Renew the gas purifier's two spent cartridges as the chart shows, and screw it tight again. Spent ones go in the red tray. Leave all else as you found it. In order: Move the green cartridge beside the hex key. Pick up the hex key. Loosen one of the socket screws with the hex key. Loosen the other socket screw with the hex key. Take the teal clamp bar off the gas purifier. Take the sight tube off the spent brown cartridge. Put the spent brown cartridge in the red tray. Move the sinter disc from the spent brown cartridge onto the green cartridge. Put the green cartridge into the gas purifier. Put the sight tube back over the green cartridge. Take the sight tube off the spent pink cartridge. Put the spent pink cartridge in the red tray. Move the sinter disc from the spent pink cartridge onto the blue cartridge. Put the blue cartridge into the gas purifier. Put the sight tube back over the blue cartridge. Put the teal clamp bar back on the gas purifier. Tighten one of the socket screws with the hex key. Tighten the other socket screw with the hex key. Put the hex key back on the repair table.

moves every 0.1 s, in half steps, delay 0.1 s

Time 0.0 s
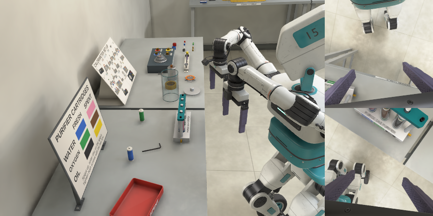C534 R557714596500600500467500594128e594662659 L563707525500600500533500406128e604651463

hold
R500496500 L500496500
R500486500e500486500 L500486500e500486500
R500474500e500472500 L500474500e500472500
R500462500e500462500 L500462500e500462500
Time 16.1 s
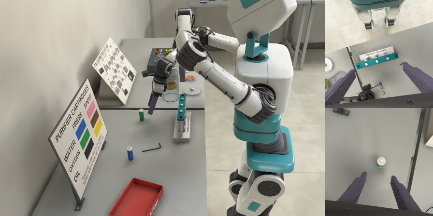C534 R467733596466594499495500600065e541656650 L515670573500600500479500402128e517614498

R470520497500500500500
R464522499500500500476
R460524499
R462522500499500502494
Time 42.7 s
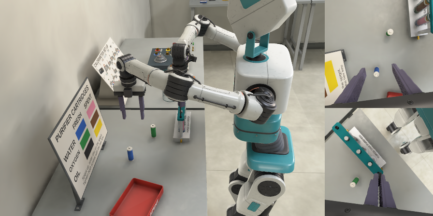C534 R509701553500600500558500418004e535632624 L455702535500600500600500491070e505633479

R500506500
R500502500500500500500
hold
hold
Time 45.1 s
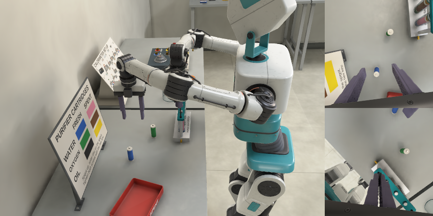C534 R506700551500600500452500588005e529646621 L455702535500600500600500491070e505633479

R498498508500612500500
R501500507500614500500
R501500507500616500500
R501500507500616500500
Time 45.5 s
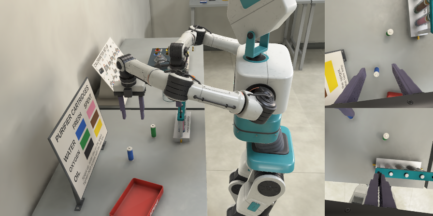C534 R506699553500600500525500597005e530643622 L455702535500600500600500491070e505633479

R504500505498616499500
R507502504500614500500
R507502504500614500500e509476505
R506500501500616500500
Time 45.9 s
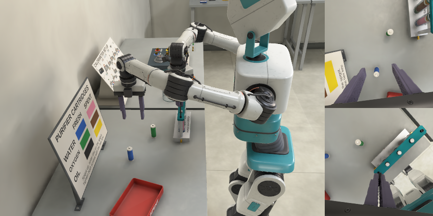C534 R507700554500600500591500542005e531640624 L455702535500600500600500491070e505633479

R506498501500616500500
R507500499500616500500
R505500498499616502500
R506500497500614500500
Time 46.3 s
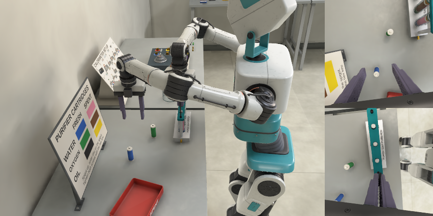C534 R508700554500600500590500457005e533635624 L455702535500600500600500491070e505633479

R505500496500614500500e511470492
R503500495500616500500
R502500492500616500500
R502500492500614500500
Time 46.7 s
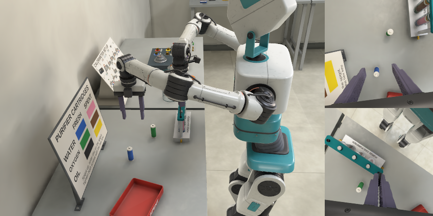C534 R509700553500600500524500403005e536629623 L455702535500600500600500491070e505633479

R499500493500614500500
R497500494500616500500
R496500495500616500500e516464479
R496500495502616501500
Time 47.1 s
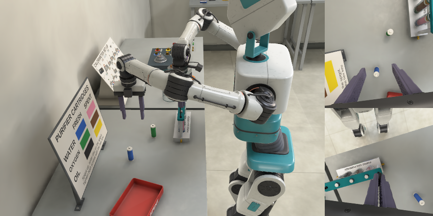C534 R508700551500600500433500426005e539621619 L455702535500600500600500491070e505633479

R496500495500616500500
R495500497500606500500
R496502500500566500500
R498504499
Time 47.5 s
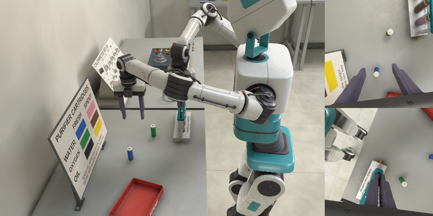C534 R508700551500600500401500486004e542616615 L455702535500600500600500491070e505633479

R500506500
R500508500500500500500
R500506500
hold
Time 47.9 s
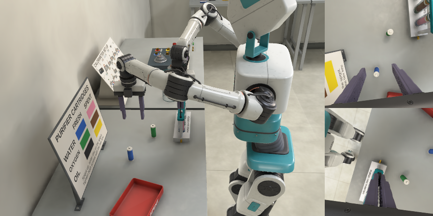C534 R507701550500600500400500491004e542616615 L455702535500600500600500491070e505633479

hold
R504502502500450500500
R505502503500402500500
R505502503500386500500
R504502505499384497500
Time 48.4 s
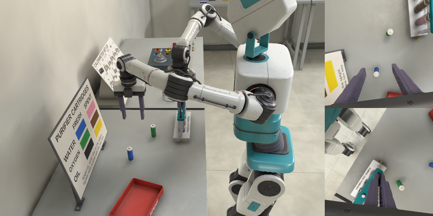C534 R508701551500600500410500456004e540618617 L455702535500600500600500491070e505633479

R503502506499382497500
R503502506498382499500
R501502507500382500500
R501502507500384500500
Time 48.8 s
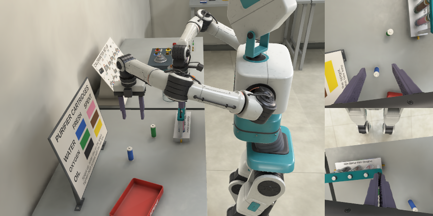C534 R509701552500600500488500401004e536627622 L455702535500600500600500491070e505633479

R499502506498384499500e491526513
R497502505498382499500
R495502504500382500500
R494502503500384500500
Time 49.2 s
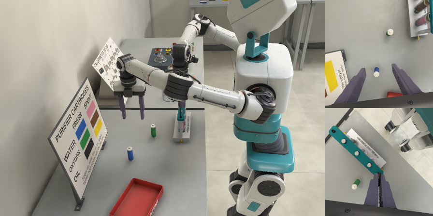C534 R509701554500600500569500428005e534633624 L455702535500600500600500491070e505633479

R492502502499384497500
R493502501498384499500
R494502499500382500500
R495502497500382500500e493518496
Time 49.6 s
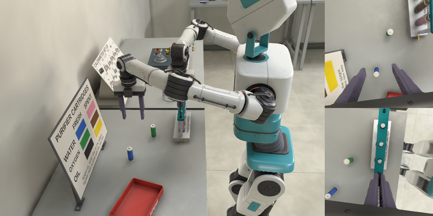C534 R507701554500600500600500496004e532638625 L455702535500600500600500491070e505633479

R493502496498384499500
R494502494498384499500
R497502494500382500500
R498502492500382500500
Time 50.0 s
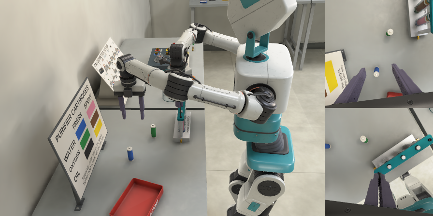C534 R506701554500600500566500575004e531642624 L455702535500600500600500491070e505633479

R499502493500382500500
R500502491500384500500
R502502492500384500500
R504500493501392498500
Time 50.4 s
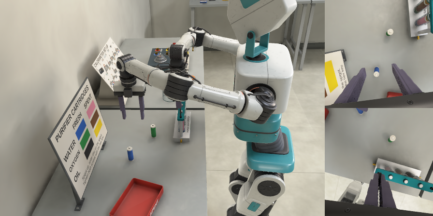C534 R505701552500600500484500599004e529646622 L455702535500600500600500491070e505633479

R502494496501436498500
R500488500498490499500
R499488502498550499500e504484505
R497494505500594500500e506478506
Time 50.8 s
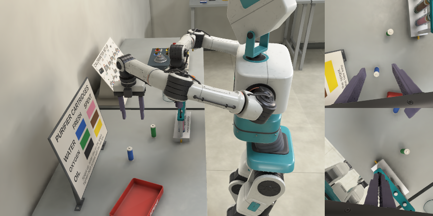C534 R506700551500600500445500583004e529646621 L455702535500600500600500491070e505633479

R499498506502612501500
R501500507500614500500
R501500507500616500500
R501500507500616500500
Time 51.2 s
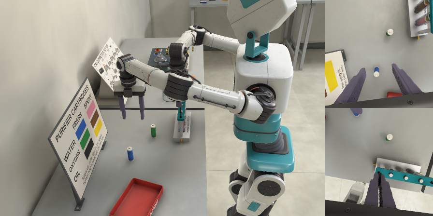C534 R506699552500600500514500599005e530643622 L455702535500600500600500491070e505633479

R504500505500616500500
R506502506500616500500
R507500504500614500500e511474506
R508500502500614500500
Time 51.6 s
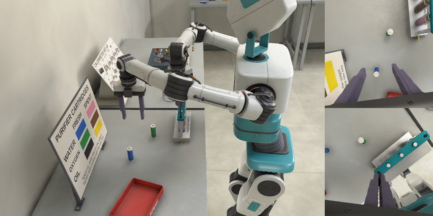C534 R506699554500600500586500551005e531640624 L455702535500600500600500491070e505633479

R507500499499616502500
R505500498500616500500
R505500498500614500500
R505500496500614500500
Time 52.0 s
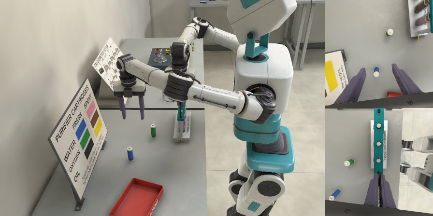C534 R508700554500600500594500467005e534634624 L455702535500600500600500491070e505633479

R506500497500616500500e513468493
R503500495500616500500
R502500492500616500500
R500500491500616500500
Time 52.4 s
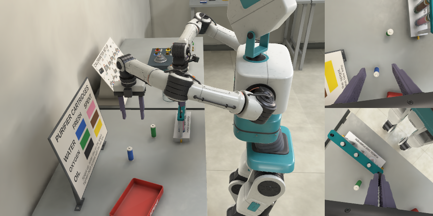C534 R509700553500600500535500406005e536628623 L455702535500600500600500491070e505633479

R499500493502614501500
R498500495502614501500
R496500495500616500500
R496500495500616500500e517466480
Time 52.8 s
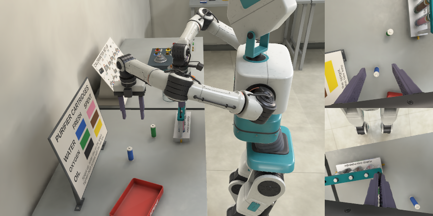C534 R509700551500600500441500419005e539621618 L455702535500600500600500491070e505633479

R496500495500614500500
R495500497500606500500
R496502500500566500500
R497504501500524500500
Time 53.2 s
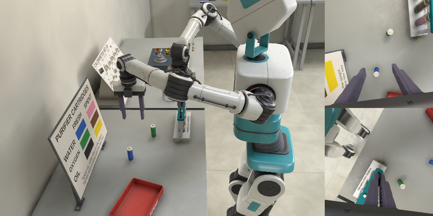C534 R508700550500600500402500480004e542615615 L455702535500600500600500491070e505633479

R500506500
R501508498
R500506500
hold
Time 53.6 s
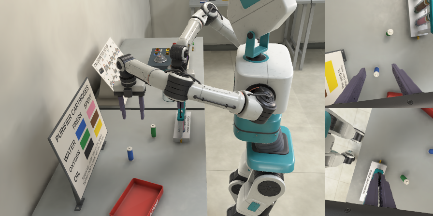C534 R507701550500600500400500491004e542615614 L455702535500600500600500491070e505633479

hold
R504502502500450500500
R506502501500402500500
R507502504500384500500
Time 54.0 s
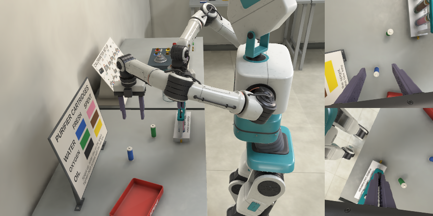C534 R508701551500600500406500466004e542616615 L455702535500600500600500491070e505633479

R506502506498382499500
R503502506498384499500
R503502506499384497500
R501502507501382498500
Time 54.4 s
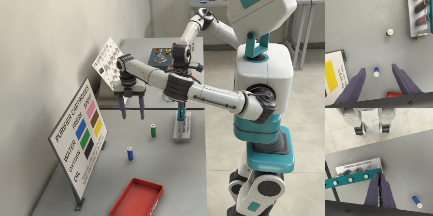C534 R509701552500600500466500406004e538623620 L455702535500600500600500491070e505633479

R499502506500382500500e490526515
R499502506498384499500
R497502505498384499500
R495502504498384499500
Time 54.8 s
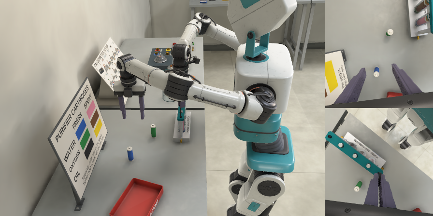C534 R509701553500600500551500414005e535629623 L455702535500600500600500491070e505633479

R494502503500384500500
R495502502500384500500
R493502501498382499500
R492502498499382497500e493522501
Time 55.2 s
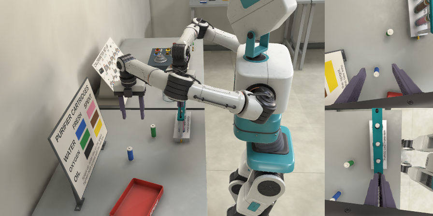C534 R508701554499600500599501486005e533636624 L455702535500600500600500491070e505633479

R493502496499384497500e493518496
R496502495500384500500
R496502495500384500500
R497502494498384499500
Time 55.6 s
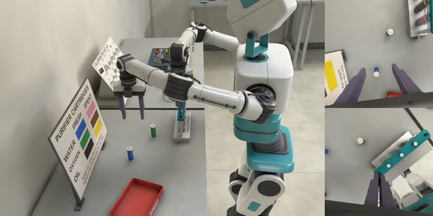C534 R506701554500600501574500568005e531640624 L455702535500600500600500491070e505633479

R498502492498384499500
R499502493500384500500
R500502491500384500500
R502502492501384498500
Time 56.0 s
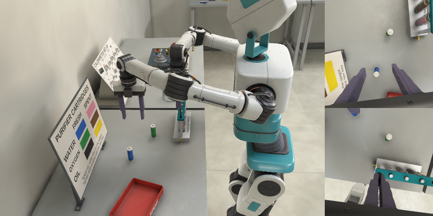C534 R506701552499600500495500600004e530644623 L455702535500600500600500491070e505633479

R504502493501392498500
R502496496498436499500
R500488500498490499500
R499488502500550500500e505480503
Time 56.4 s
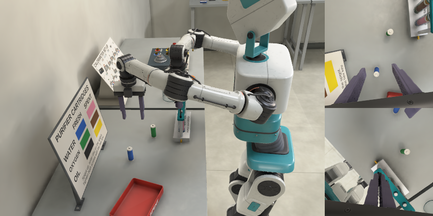C534 R506700551500600500440500580004e529647621 L455702535500600500600500491070e505633479

R498494504500594500500
R499498506500612500500
R500500509500616500500
R501500507500616500500
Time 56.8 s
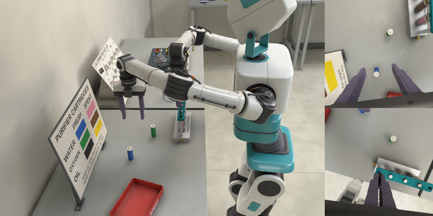C534 R506699552500600500504500600005e530644622 L455702535500600500600500491070e505633479

R503500506500616500500
R503500506500616500500
R504500505500614500500e510476507
R505500503500614500500
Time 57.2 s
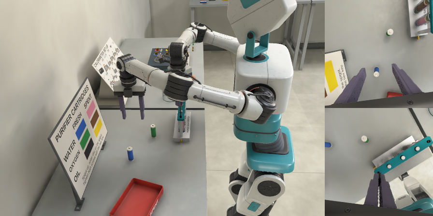C534 R506699554500600500580500561005e531640624 L455702535500600500600500491070e505633479

R506500501500616500500
R509500500500616500500
R507500499500616500500
R505500498500614500500
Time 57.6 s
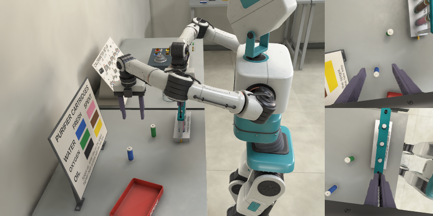C534 R508699554500600500597500478005e533635624 L455702535500600500600500491070e505633479

R505500496499614502500e514468496
R505500496500616500500
R506500494500616500500
R503500495500616500500
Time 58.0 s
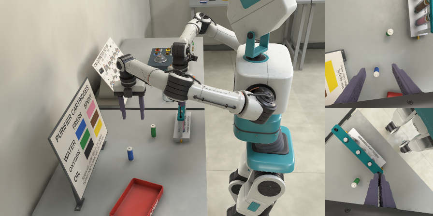C534 R509699553500600500545500411005e536629623 L455702535500600500600500491070e505634479

R501500494500614500500
R499500493500614500500
R498500492500616500500e515466481
R497500494500616500500
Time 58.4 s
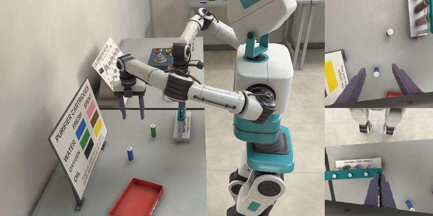C534 R509699551500600500450500413005e539621619 L455702535500600500600500491070e505633479

R496500495500614500500
R495500497500614500500
R494500499500608500500
R496502498500568500500
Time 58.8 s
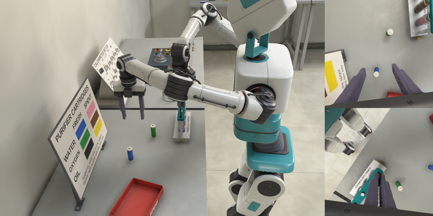C534 R508700551500600500404500471005e542616616 L455702535500600500600500491070e505633479

R498504499
R500506500
R500508500
R500506500
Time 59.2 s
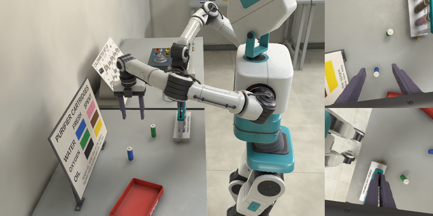C534 R508701550500600500400500490004e543614614 L455702535500600500600500491070e505633479

hold
hold
R502502501500452500500
R506502501500402500500
R507502504500384500500
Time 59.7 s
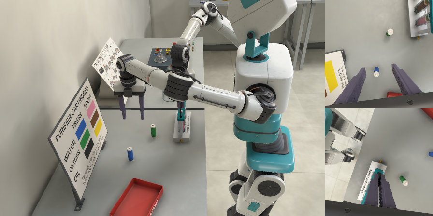C534 R508701550500600500403500476004e542616615 L455702535500600500600500491070e505633479

R504502505501384498500
R503502506501384498500e486530518
R503502506498382499500
R501502507498382499500
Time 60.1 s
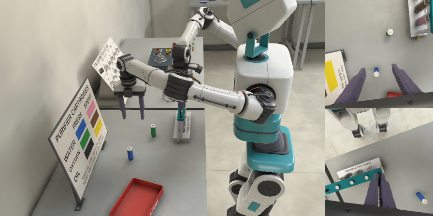C534 R509701552500600501466500406004e538624620 L455702535500600500600500491070e505634479

R499502506498382499500
R499502506500382500500
R497502505500384500500e490526510
R495502504498384499500
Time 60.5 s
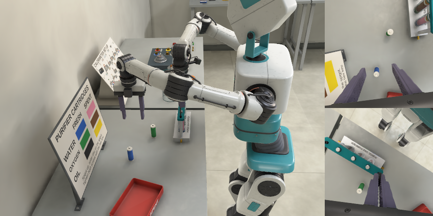C534 R509701553500600500542500409005e536629623 L455702535500600500600500491070e505633479

R494502503499382497500
R493502501500382500500
R493502501500382500500
R494502499498382499500e492522502
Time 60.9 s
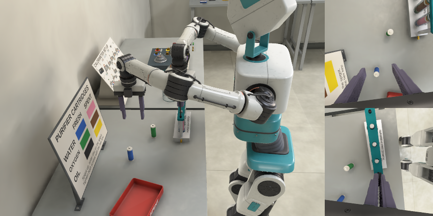C534 R508701554500600501597500475005e533635624 L455702535500600500600500491070e505633479

R492502498498384499500
R494502494498384499500
R494502494500382500500
R497502494500382500500
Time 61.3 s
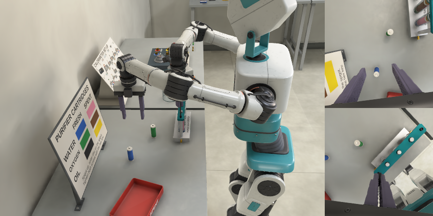C534 R506701554500600500581500559004e532640624 L455702535500600500600500491070e505633479

R498502492500384500500
R499502493498384499500
R500502491499382497500
R502502492500382500500e496508491
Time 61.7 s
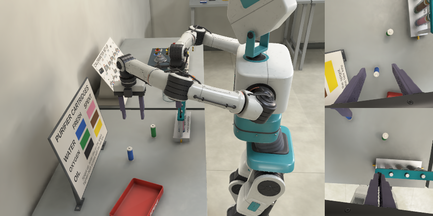C534 R505701552500600500495500600004e530645622 L455702535500600500600500491070e505633479

R504502493500392500500
R502496496500436500500
R500488500500492500500
R499488502500550500500
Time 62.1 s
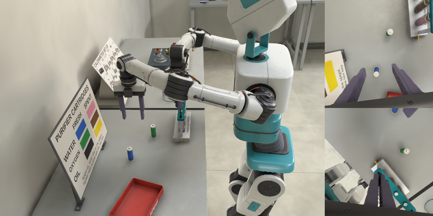C534 R506701551500600500439500579004e529646621 L455702535500600500600500491070e505633479

R499494506500594500500
R499498506500612500500
R499500506500614500500
R501500507500614500500
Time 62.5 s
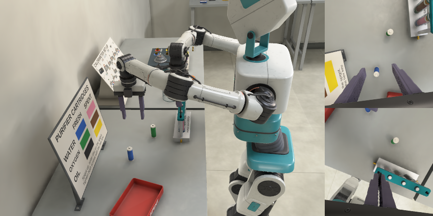C534 R506699552500600500493500600005e530643622 L455702535500600500600500491070e505633479

R503500506498616499500
R503500506500616500500e509480509
R504500505500616500500
R508500502500614500500
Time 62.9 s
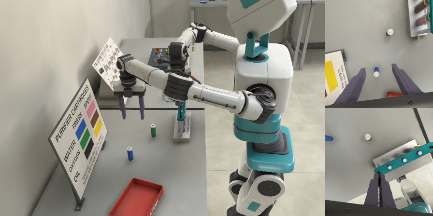C534 R506699554500600500572500569005e531640623 L455702535500600500600500491070e505633479

R508500502500614500500
R506500501500616500500e512470502
R505500498500616500500
R505500498500616500500
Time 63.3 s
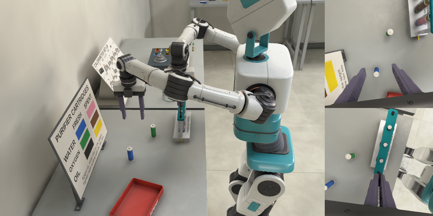C534 R508699554500600500599500489005e534634624 L455702535500600500600500491070e505633479

R506500497500616500500
R505500496500614500500
R503500495502614501500
R504500493502616501500
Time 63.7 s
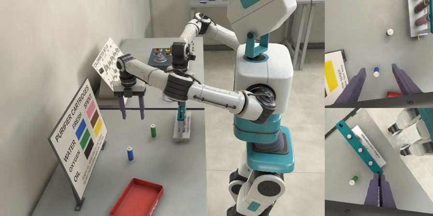C534 R509699553500600500555500416005e536629623 L455702535500600500600500491070e505633479

R502500492500616500500e515466485
R499500493500614500500e516464483
R497500494500616500500
R496500495500616500500
